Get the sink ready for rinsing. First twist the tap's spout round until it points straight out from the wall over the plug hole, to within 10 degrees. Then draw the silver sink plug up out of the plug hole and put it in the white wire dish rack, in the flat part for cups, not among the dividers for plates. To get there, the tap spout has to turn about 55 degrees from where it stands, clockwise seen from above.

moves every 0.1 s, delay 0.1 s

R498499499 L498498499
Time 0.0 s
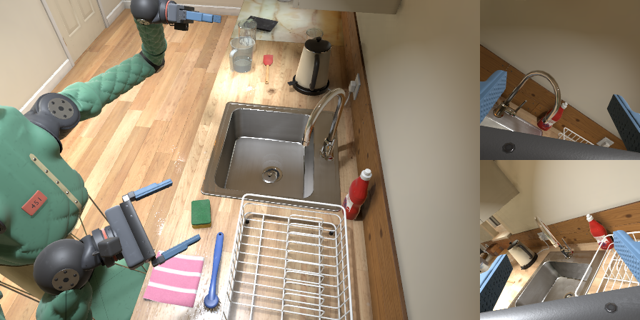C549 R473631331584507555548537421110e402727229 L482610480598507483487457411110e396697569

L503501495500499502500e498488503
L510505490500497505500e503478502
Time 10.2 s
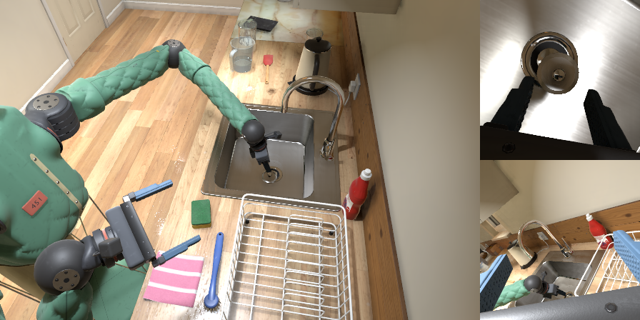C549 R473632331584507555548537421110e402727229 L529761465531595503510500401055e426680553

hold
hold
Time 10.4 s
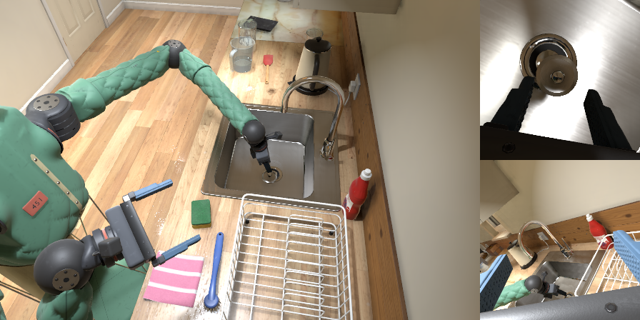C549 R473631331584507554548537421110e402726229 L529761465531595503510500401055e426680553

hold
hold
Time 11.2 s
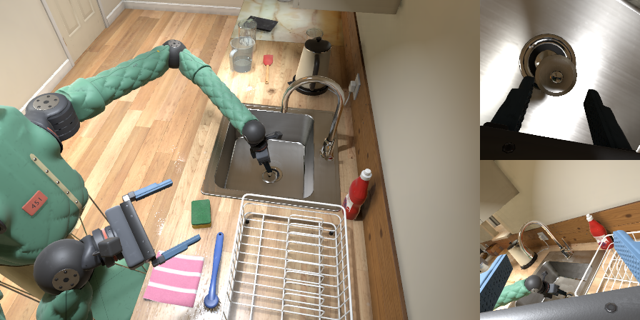C549 R473631331584507555548537421110e402727229 L529761465532595503510500401055e426680553

L499518500
L500526500500500500500
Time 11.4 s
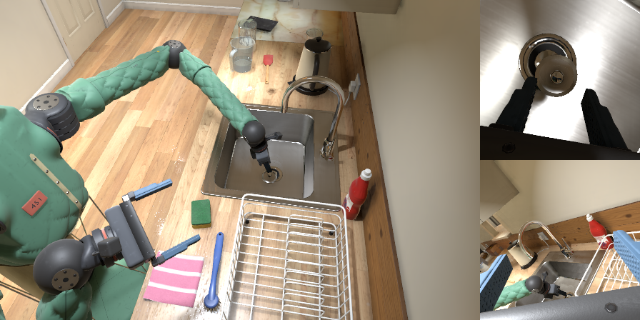C549 R473631331584507555548537421110e402727229 L529765465531595504511500401042e427681552

L502526501
L503525501
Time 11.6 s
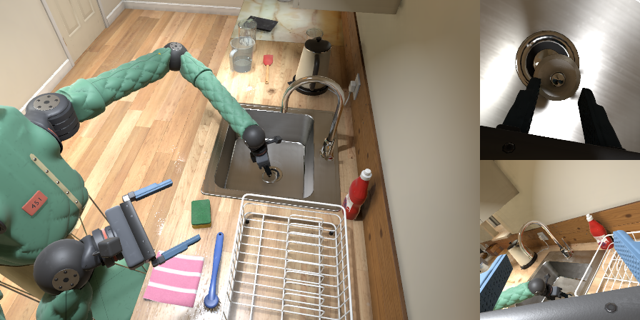C549 R473632331584507555548538421110e402727229 L529771465531595503510500401042e427683551

L504521500
L503515500
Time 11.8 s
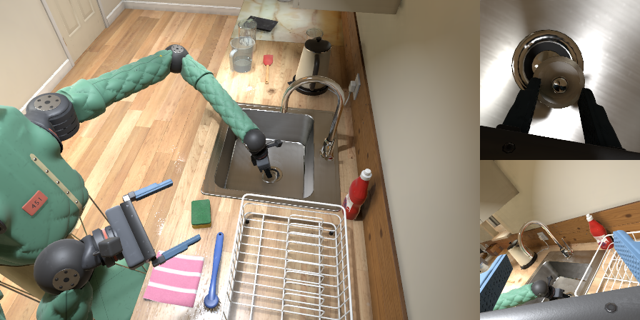C549 R473631331584507555548537421110e402726229 L530776466531595503510500401042e428685550

L502509500
L501504500
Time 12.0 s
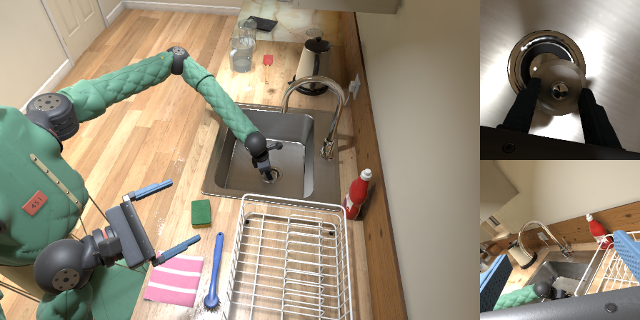C549 R473632331584507555548538421110e402726229 L531778466531595503510500401042e429686550

hold
hold
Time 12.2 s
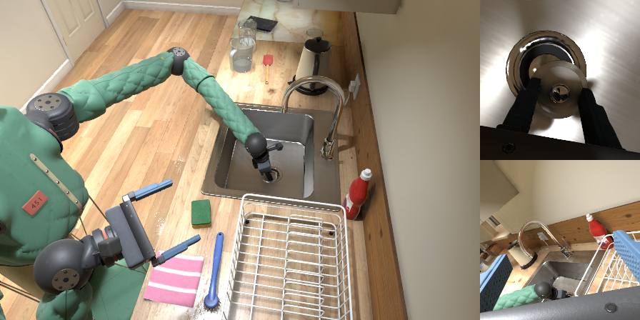C549 R473631331584507555548537421110e402726229 L531779466531595503510500401042e429687550

L499498500500500500460
L499498499500500500460
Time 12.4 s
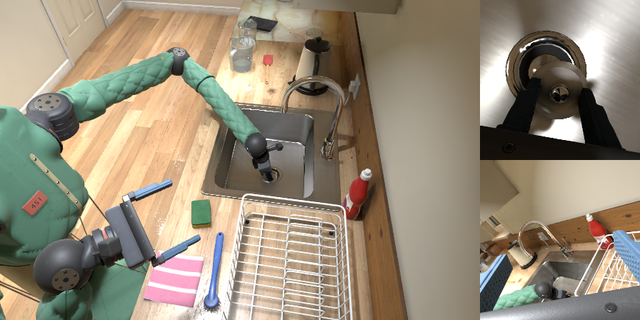C549 R473631331584507555548537421110e402726229 L531779466531595503510500401042e429687550

L499498499500500500460
L499498499500500500468
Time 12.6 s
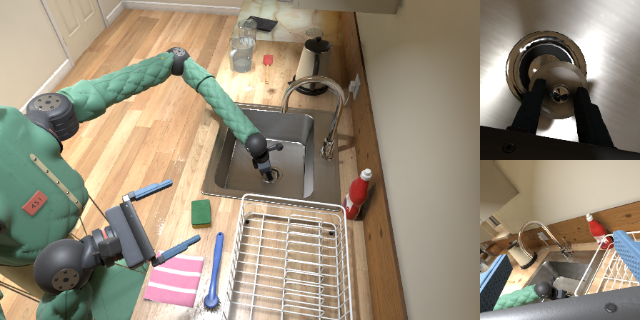C549 R473631331584507555548537421110e402727229 L531779466531595503510500401019e429687550

hold
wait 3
L498489500
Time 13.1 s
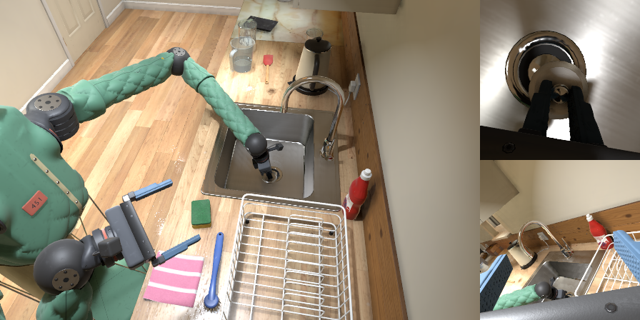C549 R473631331584507555548537421110e402727229 L531779466531595503510500401019e429687550

L497478500
L496464498e500489501
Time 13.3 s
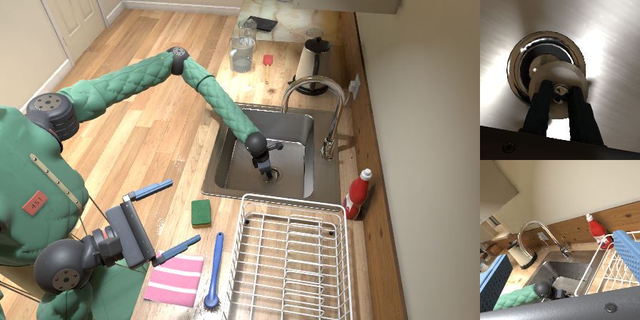C549 R473632331584507555548538421110e402726229 L531775466531595503510500401019e428685551

L494454495e501484501
L494446488500501499500e503482499
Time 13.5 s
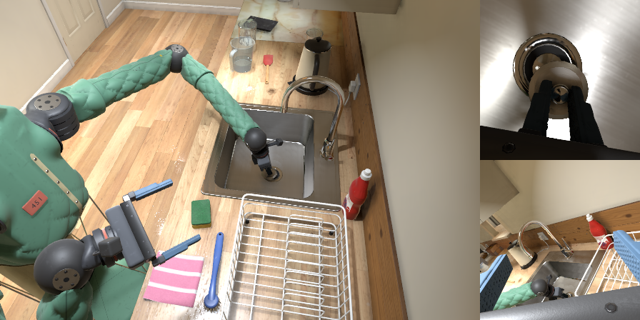C549 R473631331584507555548537421110e402726229 L530766465532595503510500401019e427682552

L492445481500502500500
L492446474501503500500
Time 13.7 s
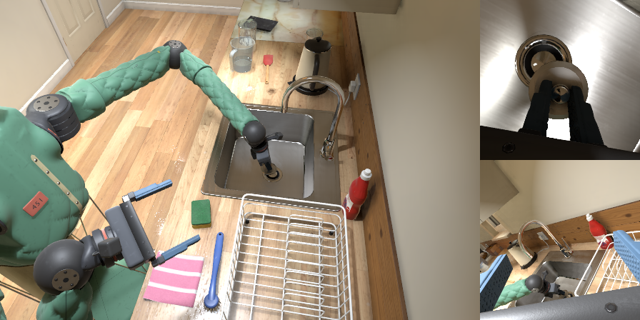C549 R473631331584507554548537421110e402727229 L529755462532595503509500400019e427678552

L491449469501503500500
L491451467500504500500
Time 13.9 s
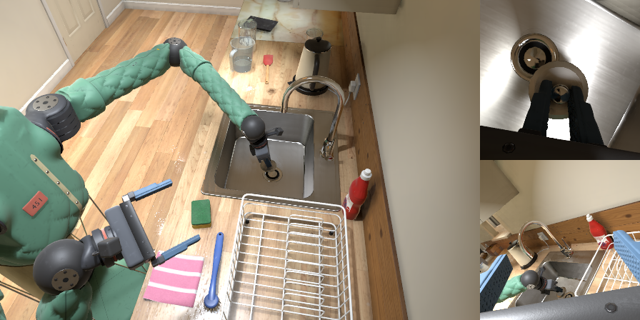C549 R473631331584507555548537421110e402727229 L527745456532595503507500400019e429676551

L491449465500504500500e517485485
L491450466500504499500e517482484
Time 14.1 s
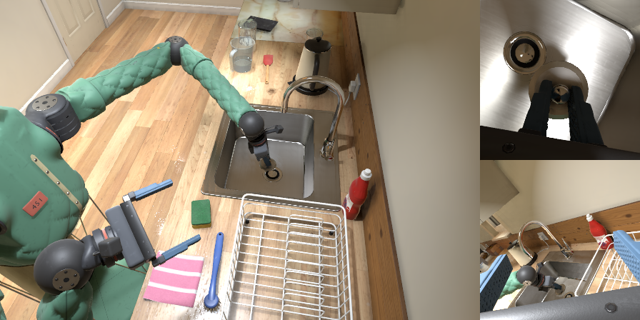C549 R473632331583507555548538421110e402727229 L526736449532595501504500400019e431673549

L490448465500504499500
L491450466500504500500
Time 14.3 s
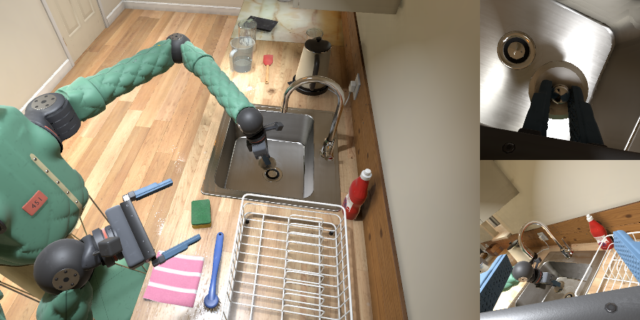C549 R473632331584507555548537421110e402727229 L524726442533594501501500400019e434668546

L491448466500504500500
L491452466500503500500
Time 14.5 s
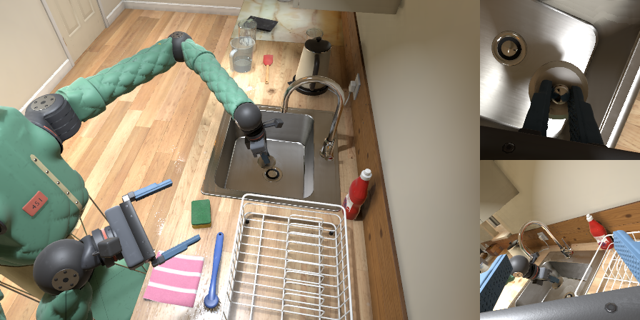C549 R473631331584507554548538421110e402727229 L523715435533594500498500400019e437665543

L491451464500503499500e520479476
L491455459500504499500e523479471
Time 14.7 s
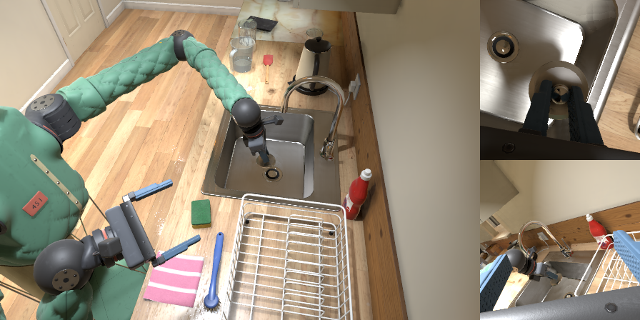C549 R473632331584507554548538421110e402727229 L521706428534594499496500400019e441661539

L491460455500504500500e525481467
L492468449500504500500e529486460
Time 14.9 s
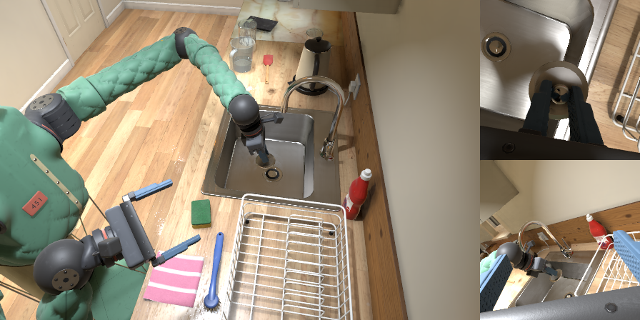C549 R473631331584507554548537421110e402726229 L520697419534594498493500400019e445656533

L494476445500504500500e530487456
L495484442500504500500e530489453
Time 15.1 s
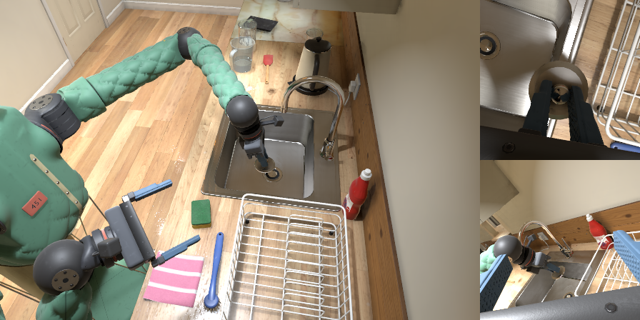C549 R473632330584507554548538421110e402726229 L519692408534594497490500400019e451653525

L496491442500504501500e529492451
L495496440500504501500e529497448
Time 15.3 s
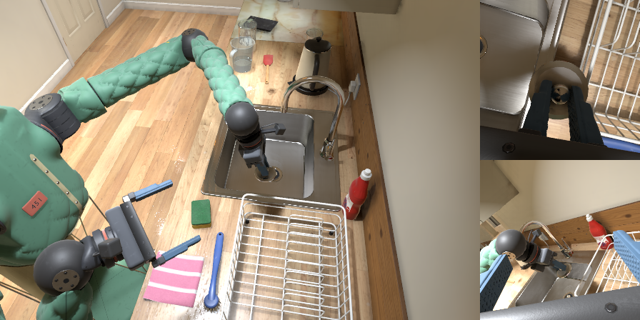C549 R473632330584507555548538421110e402727229 L518691396533594496488500401019e456651516

L496498441500504500500e527497446
L496500442500503500500e524499448
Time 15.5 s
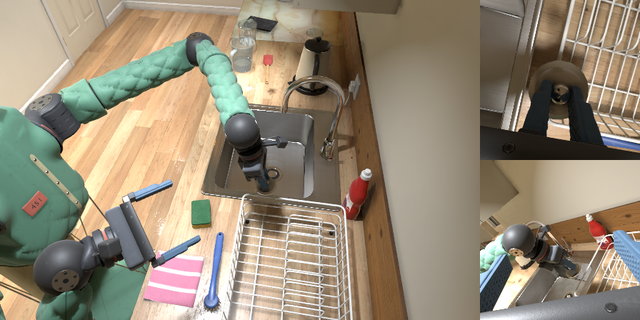C549 R473632330584507554548538421110e402726229 L518691383532595496485501401019e462649506

L497503443500503500500e522501447
L498514446500503500500e520508450
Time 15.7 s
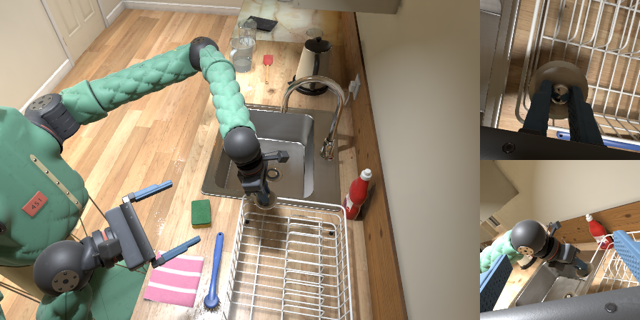C549 R473632330584507554548538421110e402726229 L518691371532595495483501401019e466648495

L499527453499503500500e517515456
L500538467499502500500
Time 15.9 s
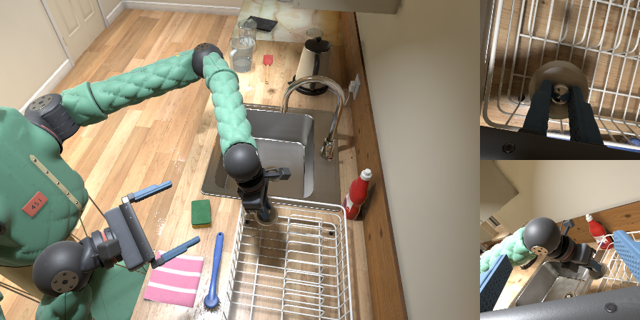C549 R473632330584507554548538421110e402726229 L518697361531595495481501402019e469650486

L501541482
L500538492
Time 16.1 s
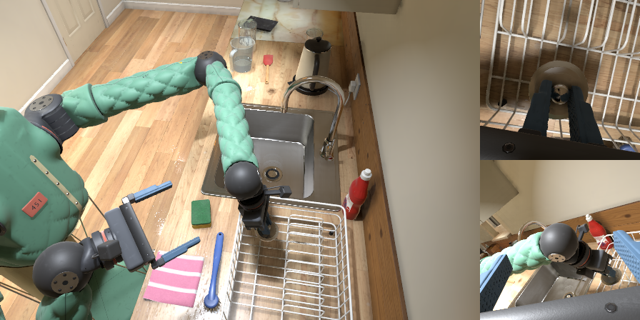C549 R473632330584507555548538421110e402726229 L518706356531595494480501402019e471655483

L500527497
R498498502 L499514500
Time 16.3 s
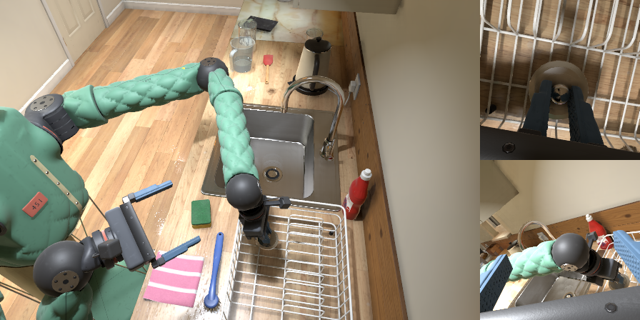C549 R473632330584507554548538421110e402726229 L519712355531595494480500402019e472658482

hold
hold
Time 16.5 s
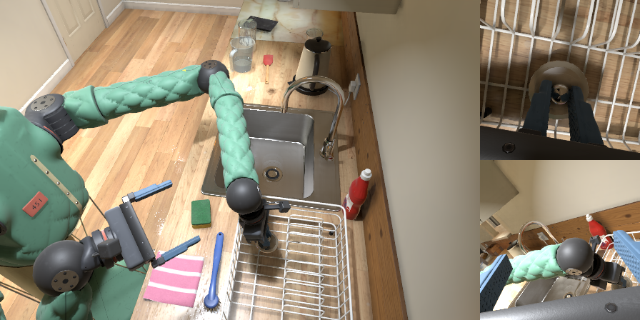C549 R473632330584507554548538421110e402726229 L519713355531595494480500402019e472659482

L499498501
hold
hold
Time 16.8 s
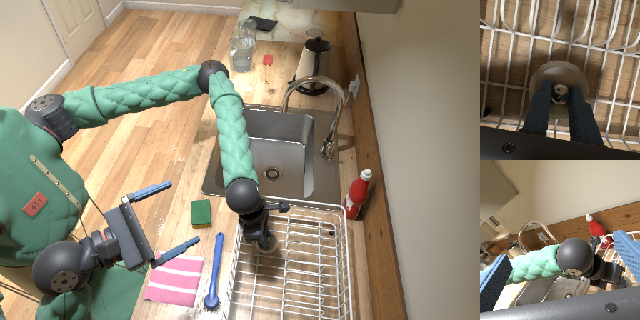C549 R473632330584507555548538421110e402726229 L518713355531595494480500402019e472659482

hold
L500499503
hold
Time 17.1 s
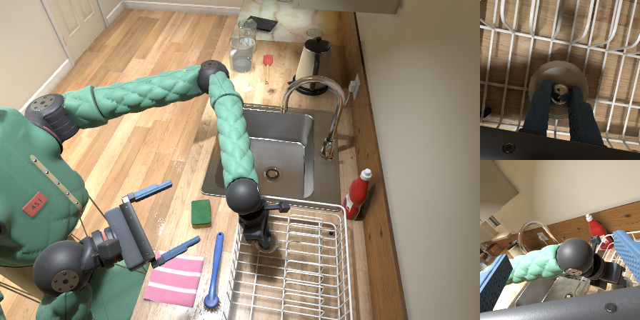C549 R473632330584507555548538421110e402726229 L519713355531595494480500402019e472659482

L499498503
hold
